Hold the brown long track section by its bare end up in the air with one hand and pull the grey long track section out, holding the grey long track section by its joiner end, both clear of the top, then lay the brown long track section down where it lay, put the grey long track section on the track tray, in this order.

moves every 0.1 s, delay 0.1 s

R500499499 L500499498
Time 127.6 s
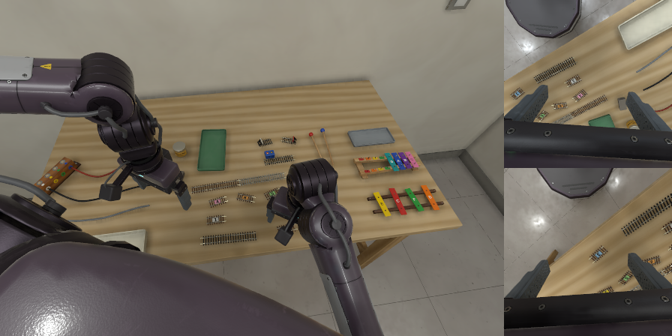C555 R518647310500600500410500544110e543623229 L444629323500600500410500544110e381532297

L500499499
L500501502
R501500498 L500503506500501498500e497508499
L500505510500502497500e495513498
L500508514501504496500e495516498
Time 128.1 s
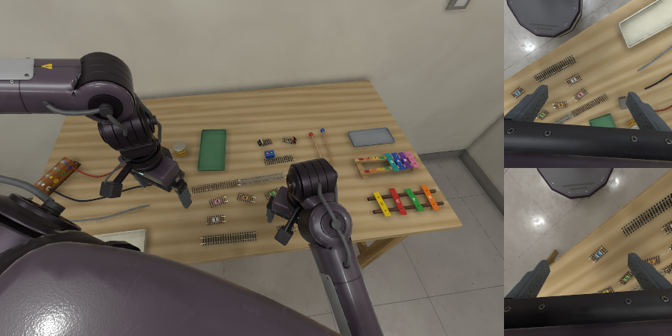C555 R518647310500600500410500544110e542623229 L444630326502600500411502545110e381533297

L500512517501505496500e497519501
L500515519500506495500e496523501
L501518520500508495500e499527504
L502522521501510496500e500527507
L502526521501512496500
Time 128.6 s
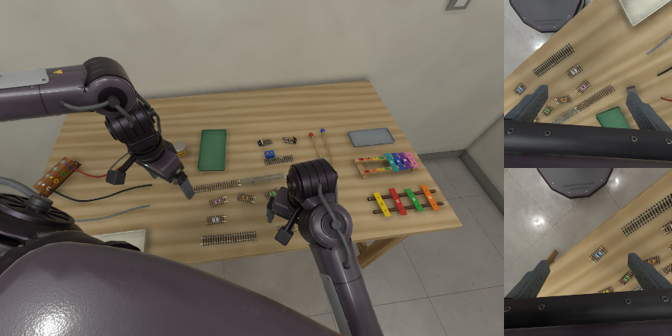C555 R519647310500600500410500544110e543623229 L444640338512599499419510558110e380547298

L503527521501514497500e506530512
L503528519501516499500e510527515
L505528520502518500500e514523518
L505527520502519501500e516519519
L503525519502520502500e518515520
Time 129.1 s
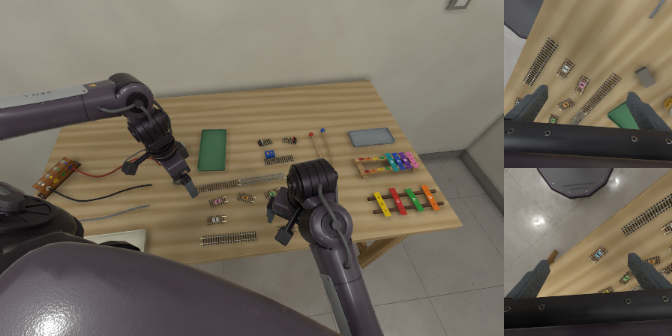C555 R519647310500600500410500544110e543624229 L446655349514599496439512578110e384559304

L502521519503520504500e518511519
L500517519504518505500e518509518
L498513519504516505500e517504517
L497509517503515505500e516503515
L497506515503512504500e514501513
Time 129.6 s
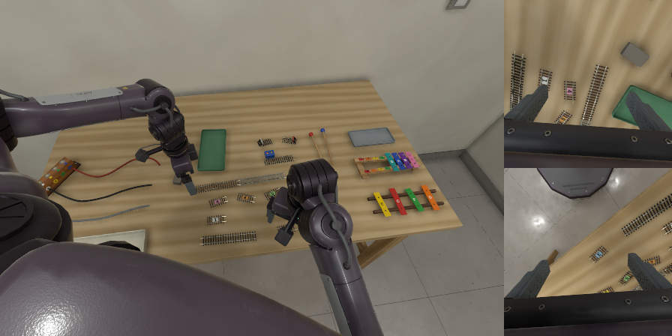C555 R518647310500600500410500544110e543623228 L445666360505600498469504595110e393564314

L497504511502508504500e511499510
L498501507502505503500
L500499502501503501500
hold
hold
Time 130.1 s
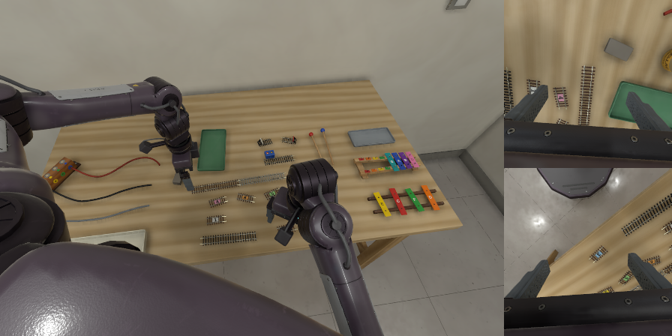C555 R518647310500600500410500544110e543623228 L444667365500600500481500598110e398564318

hold
hold
hold
L501498497
hold
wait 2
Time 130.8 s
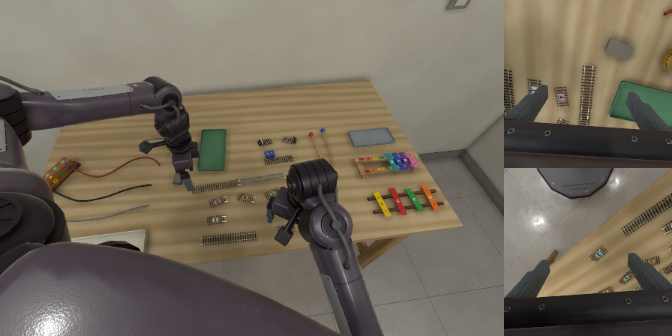C555 R518647310500600500410500544110e543623229 L444667365500600500481500598110e397564318

R500499500
R500499502502497500500
R499498507504493499500
R498498512506489498500
R497497517508484497500
R495496522510480495500
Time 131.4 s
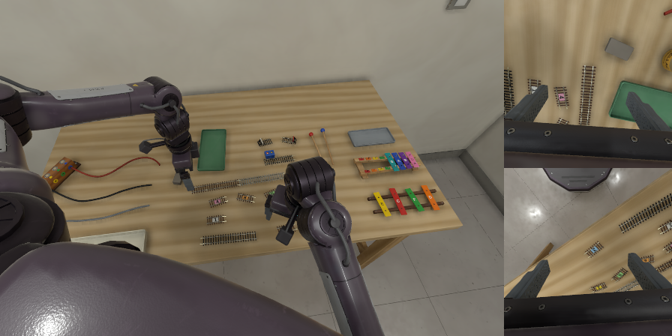C555 R518646314502600505406500535110e543623230 L444667365500600500481500598110e397564318

R492494527511476494500e510496515
R490493530513471493500
R488491533514467491500
R484490535515464489500
R481489535516460487500
